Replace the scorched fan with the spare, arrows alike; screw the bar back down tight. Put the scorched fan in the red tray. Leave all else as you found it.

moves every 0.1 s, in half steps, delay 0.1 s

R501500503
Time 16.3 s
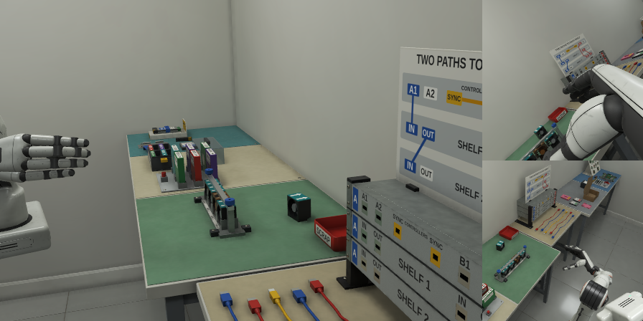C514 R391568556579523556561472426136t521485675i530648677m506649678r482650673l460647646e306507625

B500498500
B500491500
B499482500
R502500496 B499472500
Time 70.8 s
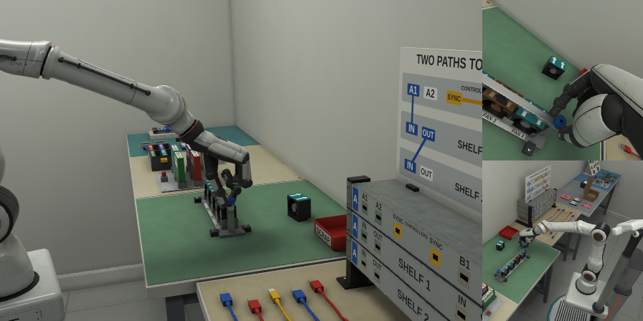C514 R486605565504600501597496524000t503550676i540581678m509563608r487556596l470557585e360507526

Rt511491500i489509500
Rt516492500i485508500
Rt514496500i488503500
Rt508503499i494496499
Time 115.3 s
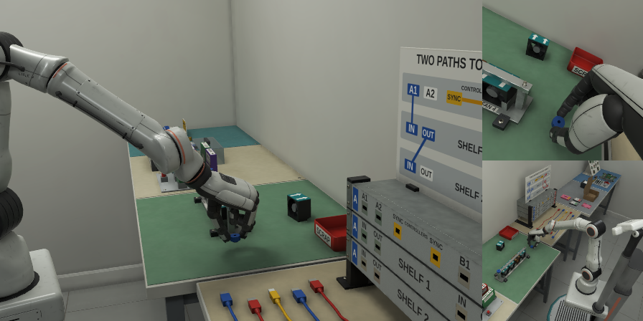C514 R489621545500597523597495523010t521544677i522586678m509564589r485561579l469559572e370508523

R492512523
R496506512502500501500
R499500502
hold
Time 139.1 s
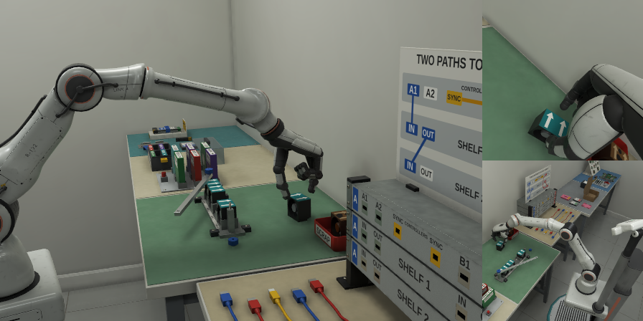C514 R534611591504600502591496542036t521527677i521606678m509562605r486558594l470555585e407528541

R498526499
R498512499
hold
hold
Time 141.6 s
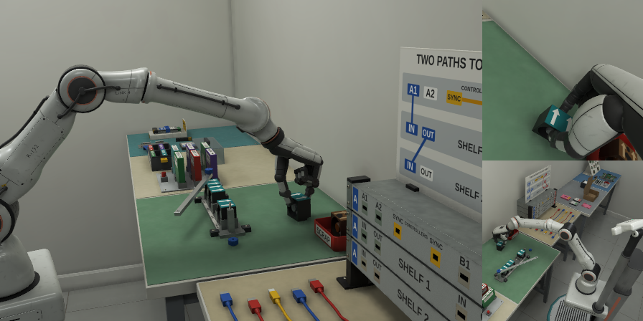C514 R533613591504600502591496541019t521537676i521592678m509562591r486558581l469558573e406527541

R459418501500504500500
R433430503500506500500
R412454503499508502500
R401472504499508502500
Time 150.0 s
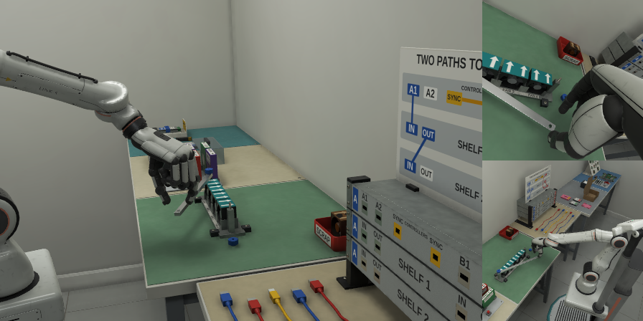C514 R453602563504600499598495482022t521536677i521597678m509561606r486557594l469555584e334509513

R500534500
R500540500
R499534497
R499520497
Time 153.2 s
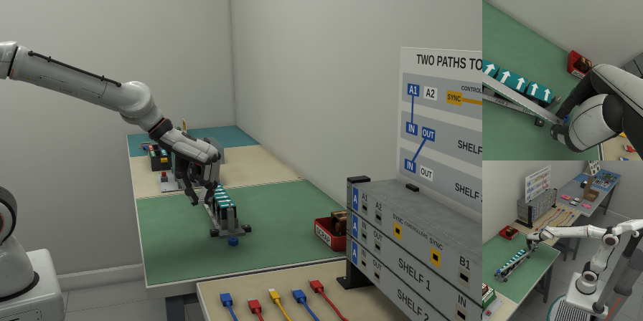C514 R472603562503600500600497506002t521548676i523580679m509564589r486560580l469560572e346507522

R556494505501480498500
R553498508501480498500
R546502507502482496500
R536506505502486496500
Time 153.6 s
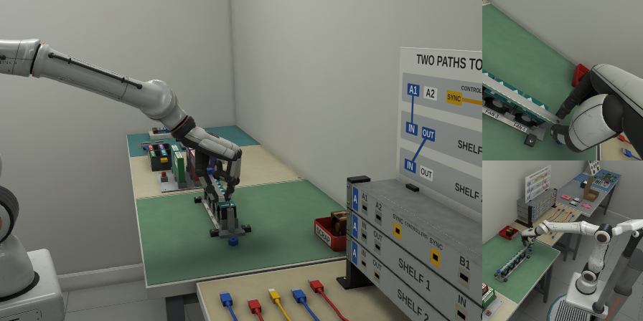C514 R484602564504600500598496521002t521548676i523580679m509564589r486560580l469560572e356507525

R519502503
R504500500
hold
hold
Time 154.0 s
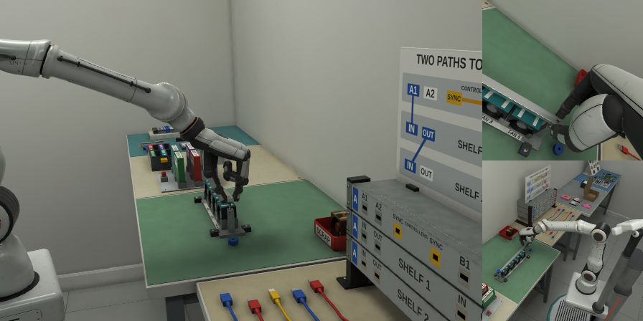C514 R487603564505600501597495524002t521548676i523580679m509564589r486560580l469560572e359507526

R497498501
Rt503517495r499501499
R498500499
R499504497
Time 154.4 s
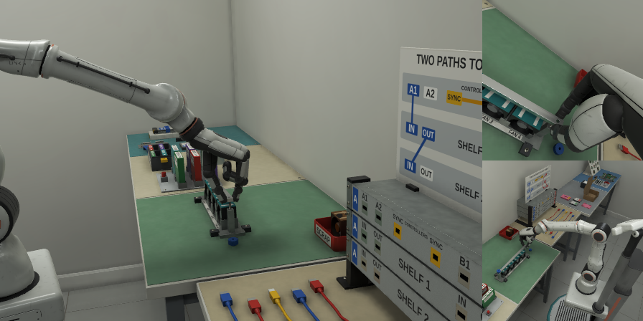C514 R487603564505600501597495524002t522548676i523580679m509564589r485561579l469560572e359507526

R499508497
R498510499500498500500
R498510499
R498510499
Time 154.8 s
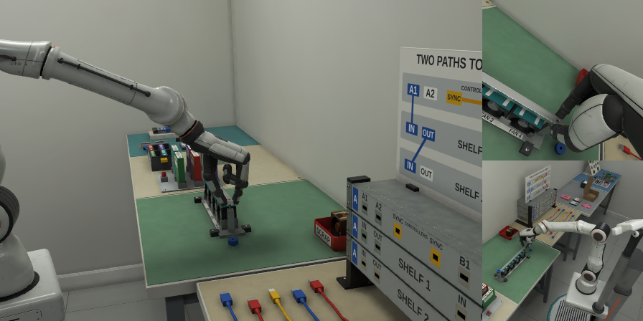C514 R487605564505600501597495525002t522548676i523580679m509564589r485561579l469560572e360507526

R498510499
R498510499
R498510499
R498510499
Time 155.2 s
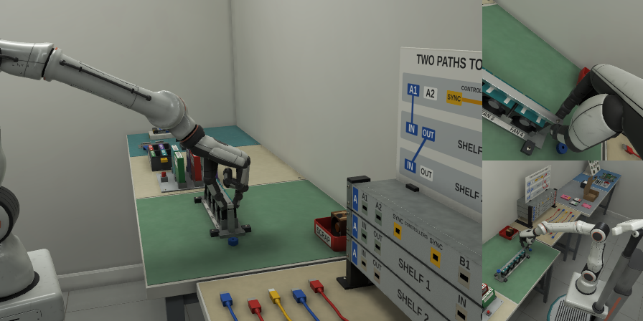C514 R487608564505600501597495525002t522548676i523580679m509564589r485561579l469560572e361507526

R498508499
R498508499
R498512499
R498516499
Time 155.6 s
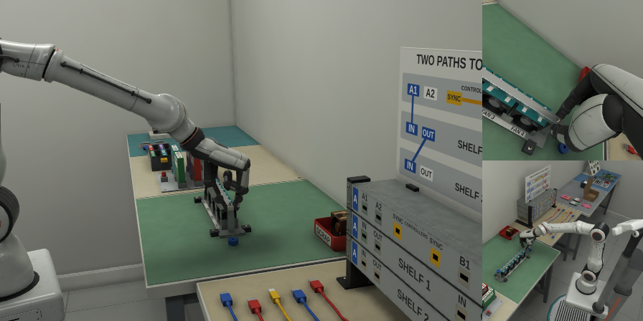C514 R487609564505600501597495525002t522548676i523580679m509564589r485561579l469560572e361507526

R498498499
R498494499
hold
hold
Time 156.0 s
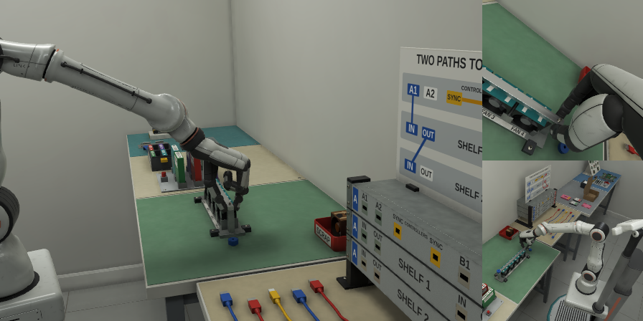C514 R487609564505600501597495525002t522549676i523580679m509564589r485561579l469560572e361507526

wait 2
Rt501509498i501490497
Rt500501500i500499500
Rt500499500i500501500
Rt500499500i500501500
Rt500498499i500502499
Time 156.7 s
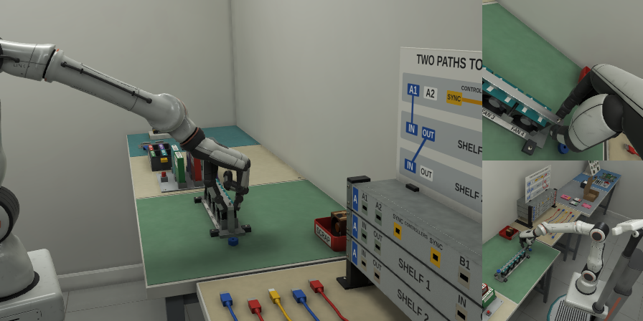C514 R487609564505600501597495525006t522546677i523582679m509564589r485561579l469560572e361507526

Rt500498499i500502499
Rt500493500i499511499m500500503r500499502l500499502
Ri499509500m500498509r500497509l501497507
Rt500498500i499506500m500499506r500499507l501498505
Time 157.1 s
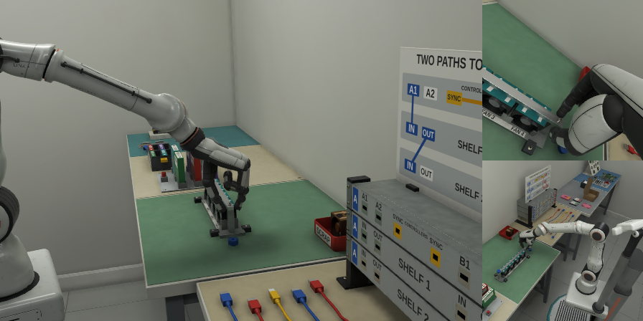C514 R487609564505600501597495525015t522540676i522590678m509563593r485559583l469558575e361507526

Rm499499509r500499504l501498506
R498488499t499496500i499505500m499499508r500500503l500500504
R498464499t499493500i499507500m500500507l500500502
R500452482r500500503l501500502
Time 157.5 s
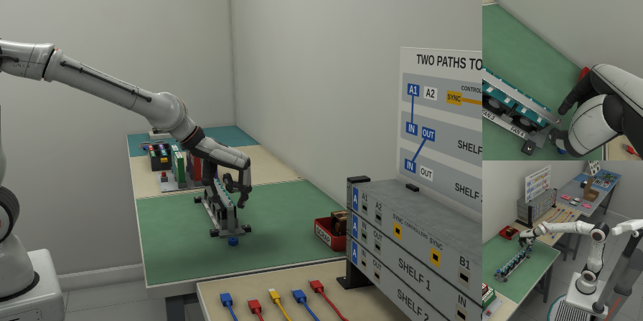C514 R487605564505600501597495525021t521537676i522596678m509562604r485558589l469557581e360507526

R501462446m500500502r500500503l501500502
R503496427r500500503
R502542433l501499502
R501572455r500499502
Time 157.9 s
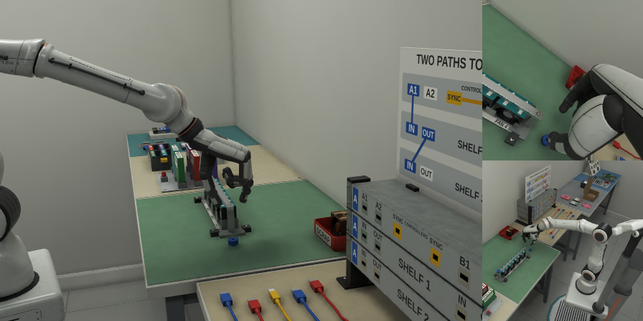C514 R487605551505600501597495525025t521534676i521599678m509562606r486558592l470556584e358507525

R501570478
R500546491
R497522496
R496504498500502500500
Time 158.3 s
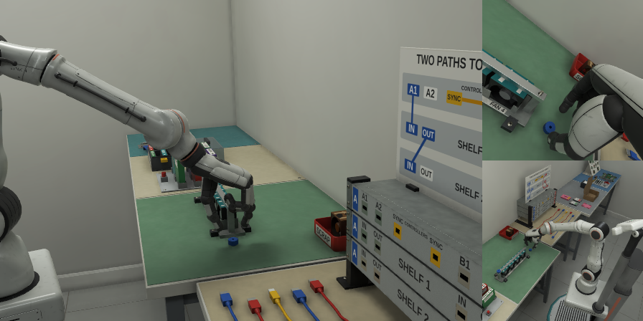C514 R488616548504600501597496525025t521534676i521599678m509562606r486557594l470555585e362507525

R498498499
hold
R500508500
R501528498
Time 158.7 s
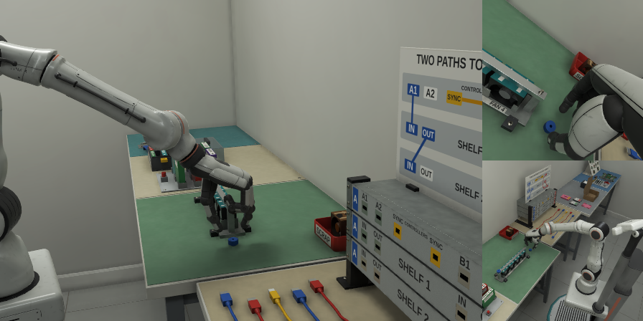C514 R488616548504600501597496524025t521534676i521599678m509562606r486557594l470555585e363507525

R501542498
R500538500
R498526499
hold
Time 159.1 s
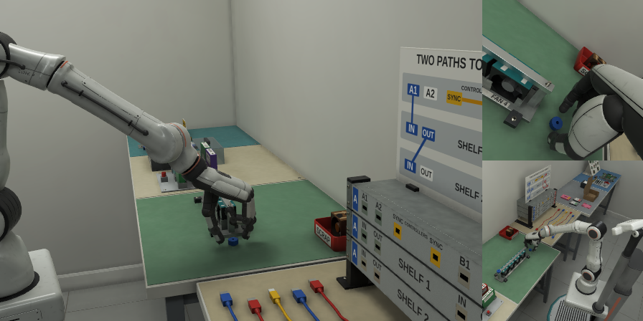C514 R488624548504600501597496524025t521534676i521599678m509562606r486557594l470555585e367508525

R498500499
hold
Rt500504501i500495500
hold
Rt500504500i500495500
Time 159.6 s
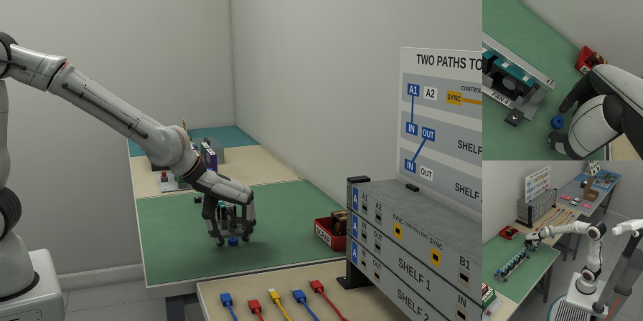C514 R488624548504600501597496524022t521536677i522596678m509562606r486557594l470555585e367508525

Rt500506500i500494500
hold
Rt500505500i500494500
Rt500505500i500494500
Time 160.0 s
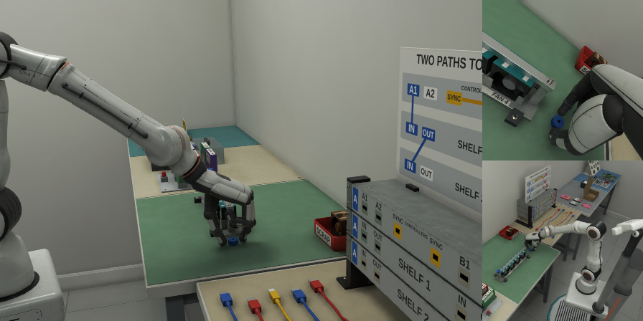C514 R488624548504600501597496524013t521542677i522590678m509562606r486557594l470555585e367508525

Rt500505500i500494500
Rt500502499i500497499
Rt501506498i501493498m500500498r500500498l500500498
Rt501511496i502490496m500499495r500500496l501500496
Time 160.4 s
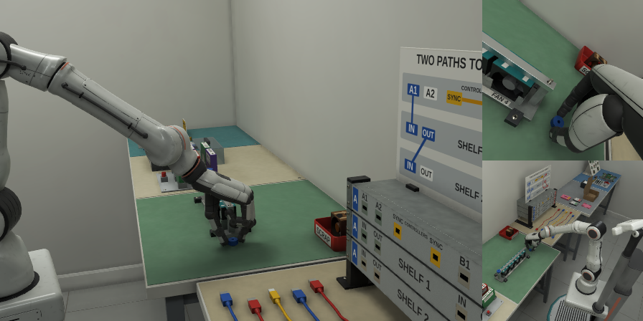C514 R488624548504600501597496524010t521543677i522587679m509562606r486557594l470555585e367508525

Rt502512497i502489497r500500496
Rt501513497m500500495r500500496l501501496
Rt501512497i501489497m500500495r500500496l501501496
Rr500501496
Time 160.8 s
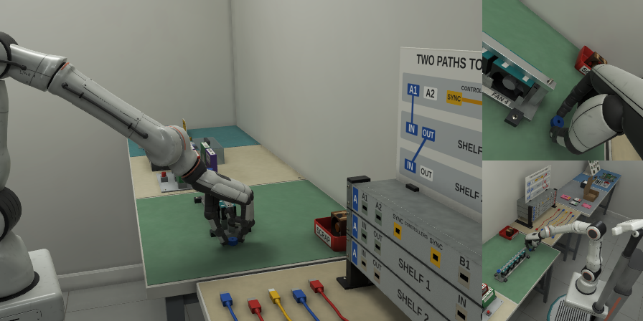C514 R488624548504600501597496524008t521545676i522586678m509561599r486557588l470556579e367508525

Rm500500496r500501496l500501497
Rm500500496r500501496l500501497
R500492500
R500480500m500500496r500501497l500501497
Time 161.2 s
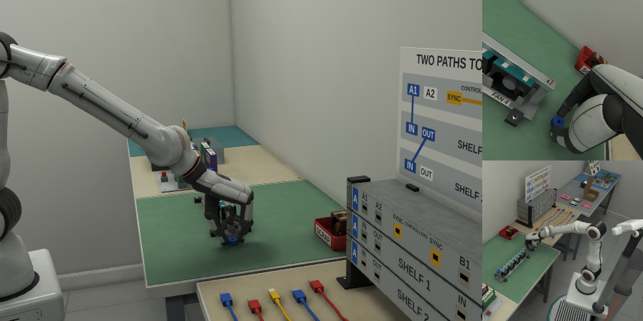C514 R488624548504600501597496524008t521545676i522586678m509562594r486558583l470557575e367508525

R497460501
R497440501m500501497r499502498l500501498
R498424504
R500406504m500502498r499502499l500501499
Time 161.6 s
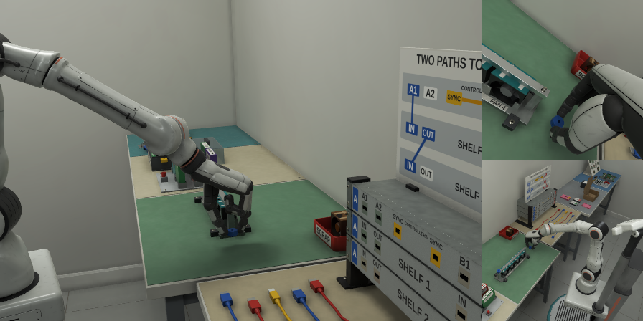C514 R488614549505600501597495524008t521545676i522586678m509562590r486559580l469559573e361507525

R498410517
R496430541
R495460561
R492488566
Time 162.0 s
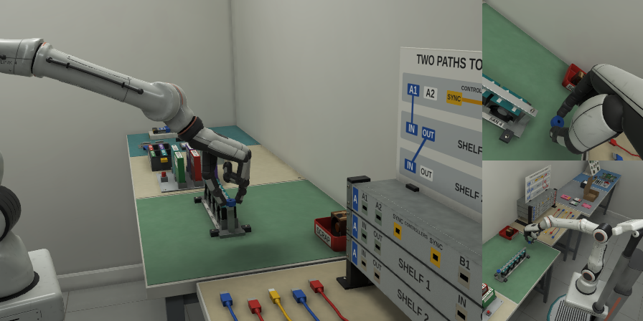C514 R487597555505600501597495524009t521545676i522586678m509564589r485561580l469560572e356507525

R493508551
R496520529502500501500
R499522511
R499512502
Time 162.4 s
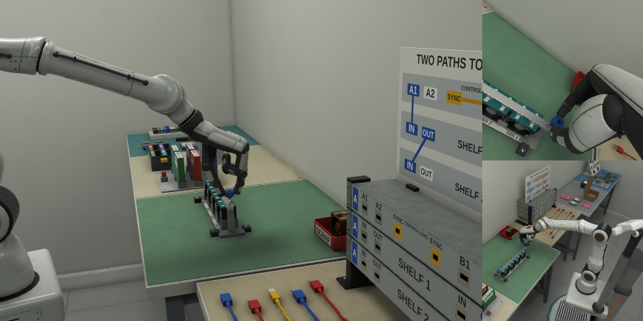C514 R486600564504600501597496524009t521545676i522586678m509564589r485561580l469560572e358507525

hold
hold
hold
hold
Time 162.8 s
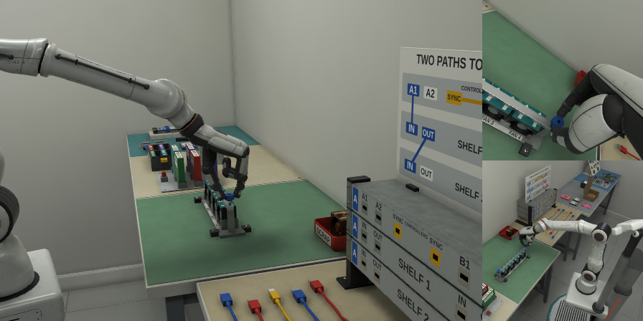C514 R486601564504600501597496524009t521545676i522586678m509564589r485561580l469560572e358507525

R498502499
R498506499
R500508500
R501508498
R499506497
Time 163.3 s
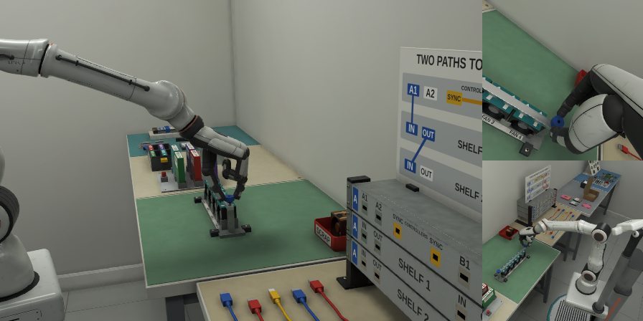C514 R487602564504600501597496524009t521545676i522586678m509564589r485561580l469560572e359507526

R498506499
R498506499
R498508499
R498498499
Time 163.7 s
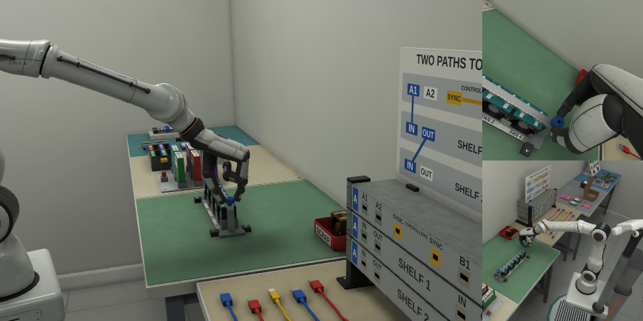C514 R487603564504600501597496524009t521545676i522586678m509564589r485561580l469560572e359507526

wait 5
Rt501507499i501492498
Rt500502500i500498500
Rt500499500i500501500
Rt500499500i500501500
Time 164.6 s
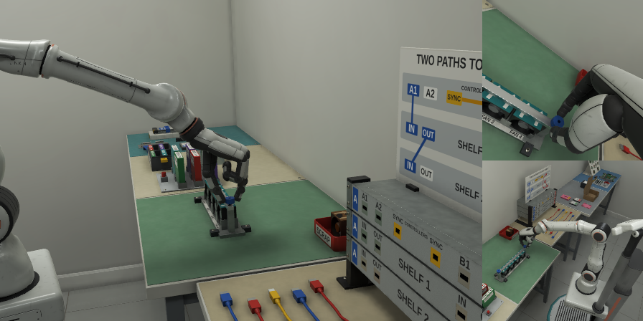C514 R487603564504600501597496524011t521544677i522588679m509564589r485561580l469560572e359507526

Rt500498499i500502499
Rt500498500i499502500
Rt500494500i499507500m500500503r500499502l500499502
Rt500496500i499505500m500496506r500498506l502496504
Rm500499507r500499505l501498506
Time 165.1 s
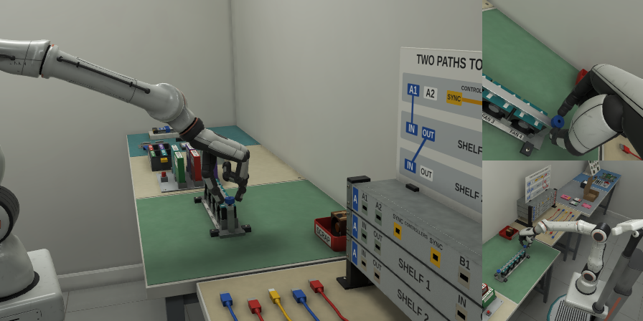C514 R486603564504600501597496524018t521539677i521593679m509564591r485560581l468559573e359507526

Rm500497507r500498509l502497506
R498500499m499501510l501499507
R498508499r500499506
R500512500
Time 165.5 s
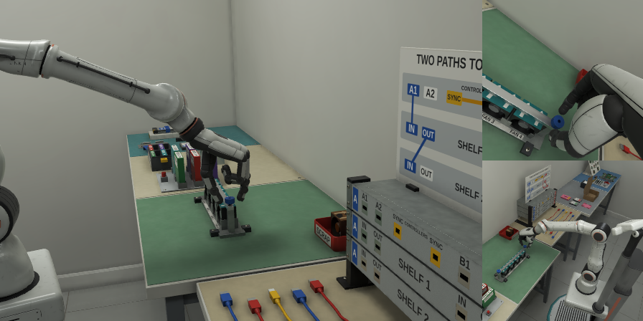C514 R486603564504600501597496524018t521538676i521595678m509561602r486557591l470555582e359507526

R500508500m500500502r500500502l500500502
hold
Rm500500501
hold
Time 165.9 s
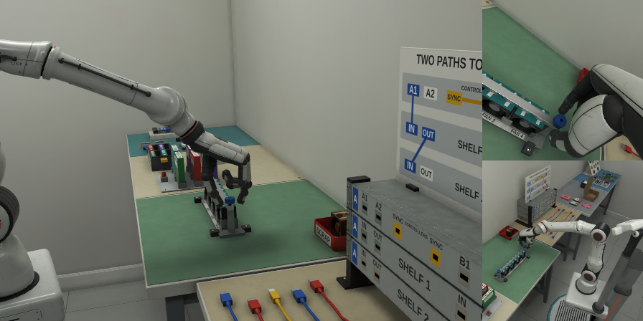C514 R486605564504600501597496524019t521538676i521595678m509561605r486557594l469555585e360507526

Rt501503500i501494499
Rt501504500
Rt500504500i500494500
Rt500503500i500497500
Rt500503500i500496500
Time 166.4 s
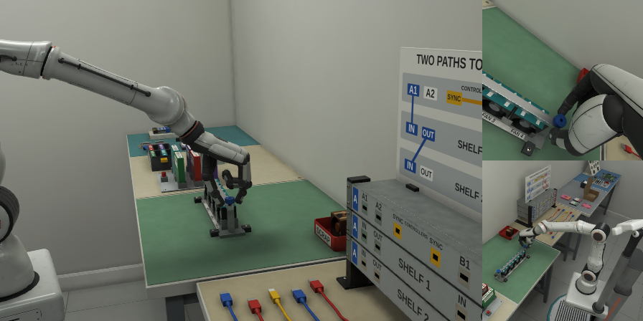C514 R486605564504600501597496524012t521543676i522589678m509561605r486557594l469555585e360507526

Rt500503500i500495500
Rt500499500i500499500
Rt500504499i500496498m500500499r500500499l501501499
Rt501508498i502492497m500500496r500500496l501501496
Rt501511497i502490497m500499495
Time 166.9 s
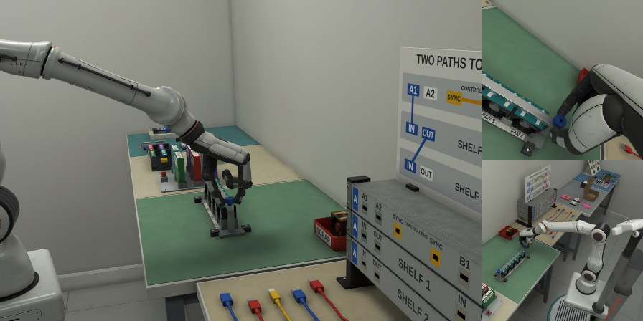C514 R487605564504600501597496524009t521544676i522587678m509562604r486557592l470556583e360507526

Rm500500495r500500496l501501496
Ri501490497m500500495r500500496l501501496
Rm500500496r500501496
Rm500500496r500501496l500501497
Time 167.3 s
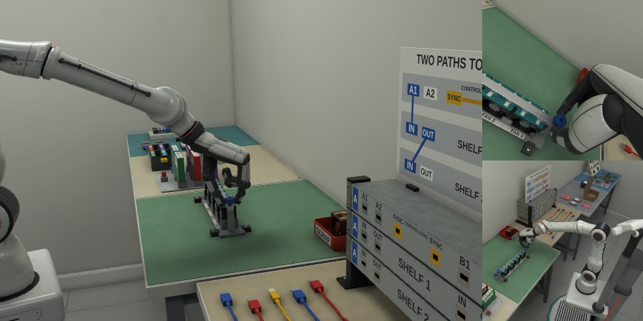C514 R487605564504600501597496524008t522545676i522587678m509562597r486557587l470557578e360507526

Rm500500496r500501496l500501497
Rm500500496r500501496l500501497
Rm500500496r500501496l500501497
hold
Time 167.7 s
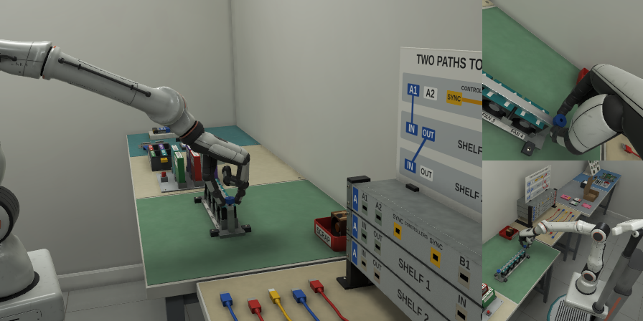C514 R487605564504600501597496524008t522545676i522587678m509562592r486559582l469559574e360507526

Rm500501497r499502498
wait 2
Ri501491498m500500502r500499501l500500501
Rt500498500i500502500m500499503r500499503l500499502
Rt499495500i501505500m500499504r500499503l501499503
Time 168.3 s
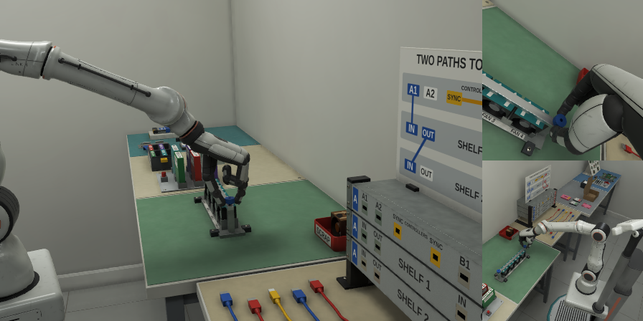C514 R486605564504600501597496524009t522545676i522587678m510563591r486559581l469559573e360507526

Rt494497500i506503500m500500504r500499503l501499503
Rt488501500i512499500m500500504r500499503
Rt484506500i515494500l501500502
Rt487508500i512492500m500500502r500500502l501500502
